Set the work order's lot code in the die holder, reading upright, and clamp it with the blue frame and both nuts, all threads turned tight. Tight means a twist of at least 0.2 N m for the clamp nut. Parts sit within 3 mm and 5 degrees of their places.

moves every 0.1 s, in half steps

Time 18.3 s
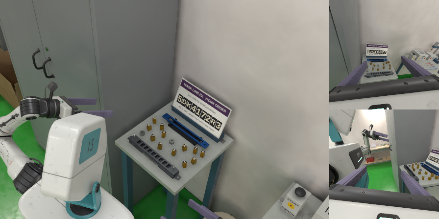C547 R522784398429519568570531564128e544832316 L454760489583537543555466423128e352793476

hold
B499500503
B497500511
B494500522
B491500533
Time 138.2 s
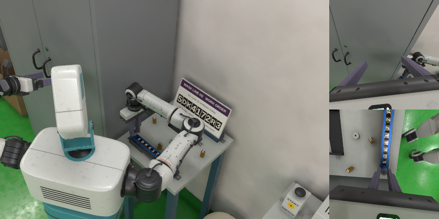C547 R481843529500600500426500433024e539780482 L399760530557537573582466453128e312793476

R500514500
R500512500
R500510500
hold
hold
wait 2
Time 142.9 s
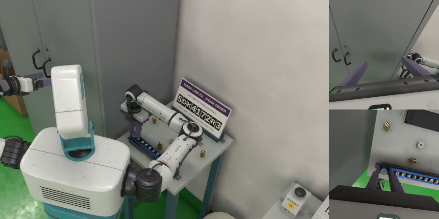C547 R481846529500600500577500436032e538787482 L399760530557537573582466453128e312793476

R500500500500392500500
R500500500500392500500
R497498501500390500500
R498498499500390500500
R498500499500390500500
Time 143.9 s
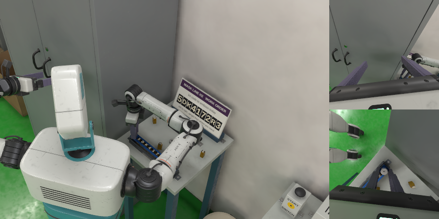C547 R480846529501600500517500598032e538784482 L399760530557537573582466453128e312793476

R500500500499390502500
R501500498499390502500
R501500498500390500500
R500500500501390498500
R500500500501392498500
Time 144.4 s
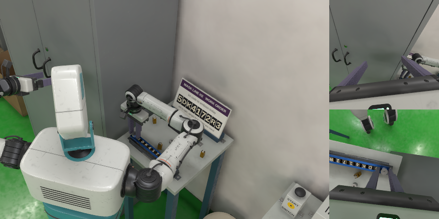C547 R480846529500600500423500564032e539782482 L399760530557537573582466453128e312793476

R500500500500392500500
R500500500500390500500
R502498501500390500500
R500498500500390500500
R499500502500398500500
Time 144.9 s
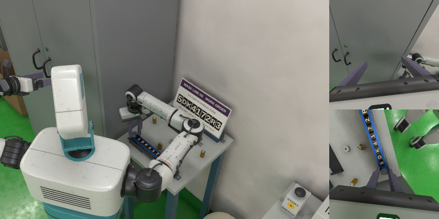C547 R481846529500600500410500456032e539781482 L399760530557537573582466453128e312793476

R500500500500438500500
R500500500500478500500
hold
R500500500501502498468
hold
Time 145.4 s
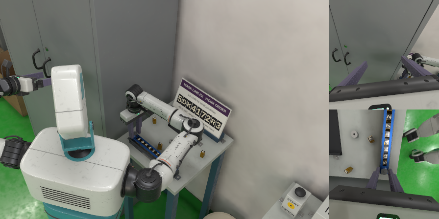C547 R481846529500600500426500432032e539781482 L399760530557537573582466453128e312793476

R500500500500500500500
hold
hold
hold
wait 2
R500502500500546500500
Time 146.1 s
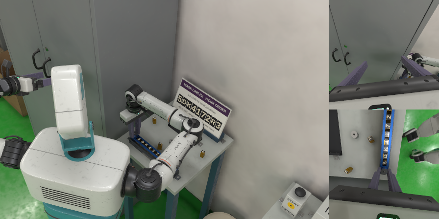C547 R480846529500600500426500433025e539781482 L399760530557537573582466453128e312793476

R500502500500592500500
R500502500500608500500
R500502500500610500500
R500502500500610500500
R500502500500610500500
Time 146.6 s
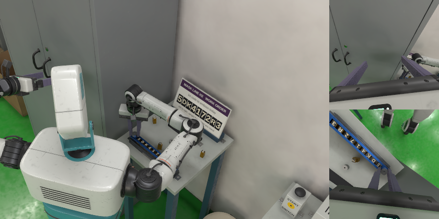C547 R480846529500600500403500523025e539782482 L399760530557537573582466453128e312793476

R500502500500610500500
R500502500500610500500
R500502500500610500500
R500502500500608500500
R500502500500608500500
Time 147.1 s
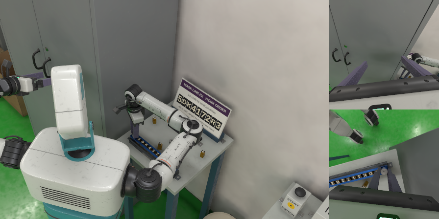C547 R480846529501600500471500596025e538783482 L399760530557537573582466453128e312793476

R500502500500610500500
R500502500500610500500
R501502498502610501500
R501502498502610501500
R501500498500610500500
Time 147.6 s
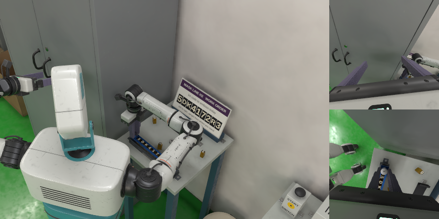C547 R480846529500600500569500573024e539785482 L399760530557537573582466453128e312793476

R501500498500610500500
R501502498500610500500
R501502498500610500500
R501502498500608500500
R501502498499608502500
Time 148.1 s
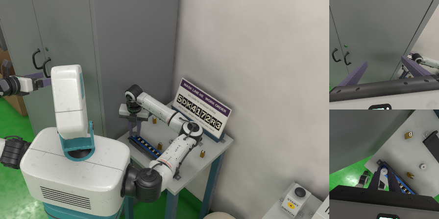C547 R480846529500600501599500487024e538787482 L399760530557537573582466453128e312793476

R501500498499610502500
R501500498498610499500
R500500500498610499500
R500500500500610500500
R500500500500610500500e500500500
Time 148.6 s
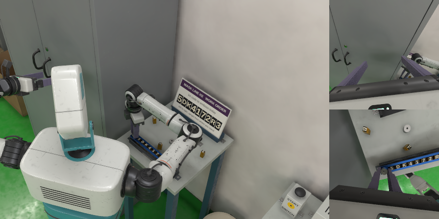C547 R480846529500600500538500408024e538789482 L399760530557537573582466453128e312793476

R500500500500610500500
R500500500500602500510
R500500500500562500507
R500500500500522500500
hold
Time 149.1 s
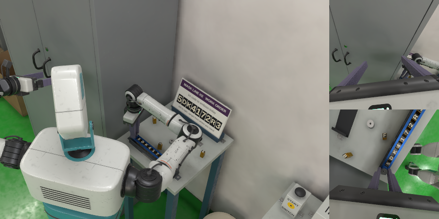C547 R480846529500600500460500408024e538790482 L399760530557537573582466453128e312793476

hold
hold
R500500500500492500500
R500500500500452500500
R500500500500412500500
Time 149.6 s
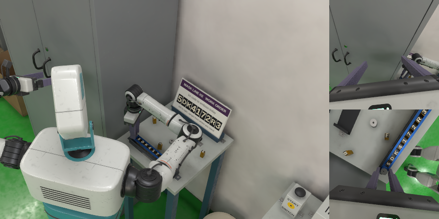C547 R480846529500600500475500403031e538790482 L399760530557537573582466453128e312793476

R500500500500394500500
R500500500500390500500
R500500500500390500500
R500500500500392500500
R500500500500392500500
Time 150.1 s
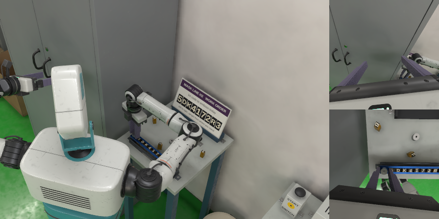C547 R480846529500600500570500428031e538787482 L399760530557537573582466453128e312793476

R500500500500390500500
R500500500500390500500
R500500500500390500500
R500500500500390500500
R500500500500390500500
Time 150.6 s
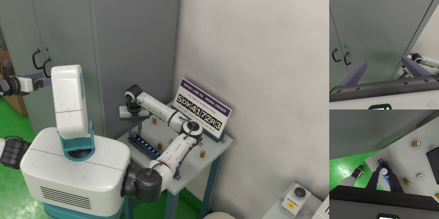C547 R480846529500600500597500525031e538785482 L399760530557537573582466453128e312793476

R500500500500392500500
R500500500500392500500
R500500500500390500500
R500500500498390499500
R500500500498390499500
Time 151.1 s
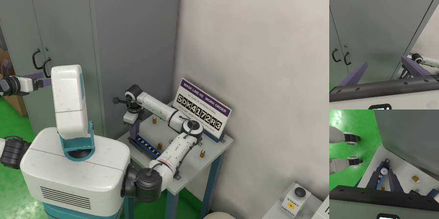C547 R481846529501600500527500596031e539784482 L399760530557537573582466453128e312793476

R500500500499390502500
R500500500499390502500
R500500500500392500500
R500500500500392500500
R500500500500390500500
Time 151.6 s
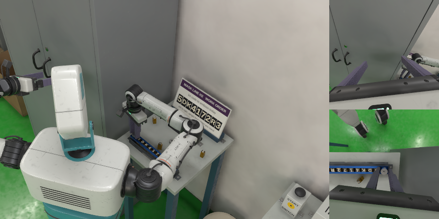C547 R480846529500600500431500572031e539783482 L399760530557537573582466453128e312793476

R500500500500390500500
R500500500500390500500
R500500500500390500500
R500500500500390500500
R500500500500392500500
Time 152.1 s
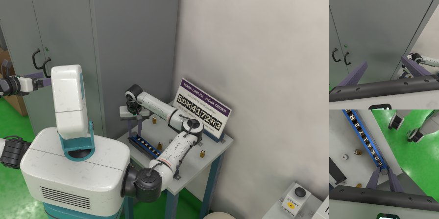C547 R480846529500600500403500475031e539782482 L399760530557537573582466453128e312793476

R500500500500400500500
R500500500500436500500
hold
hold
R500500500500500500468
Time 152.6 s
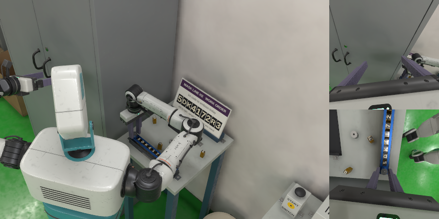C547 R480846529500600500426500433031e539781482 L399760530557537573582466453128e312793476

hold
hold
hold
hold
hold
R500500500500548500500
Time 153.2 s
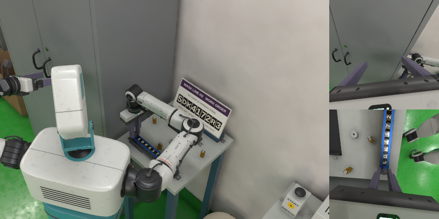C547 R480846529500600500423500436025e539781482 L399760530557537573582466453128e312793476

R500500500500594500500
R500500500500608500500
R500500500500608500500
R500500500500610500500
R500500500500610500500
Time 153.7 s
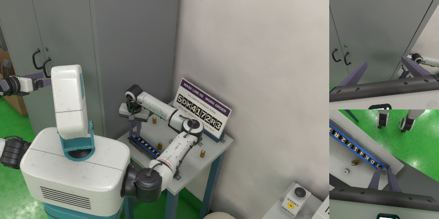C547 R480846529500600500406500534025e539782482 L399760530557537573582466453128e312793476

R500500500500610500500
R500500500500610500500
R502500501500608500500
R502500501500608500500
R502500501500610500500
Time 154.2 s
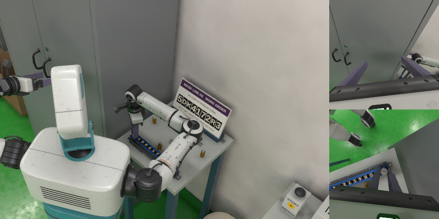C547 R480846529500600500471500596025e539784482 L399760530557537573582466453128e312793476

R502500501500610500500
R502500501500610500500
R501500498500610500500
R501500498500610500500
R501500498498610499500
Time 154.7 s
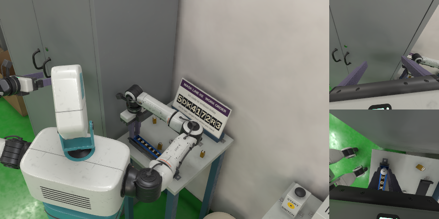C547 R480847529500600500576500565025e539785482 L399760531557537573582466453128e312793476

R501500498498610499500
R501500498500610500500
R501500498500610500500
R501500498500608500500
R501500498500608500500
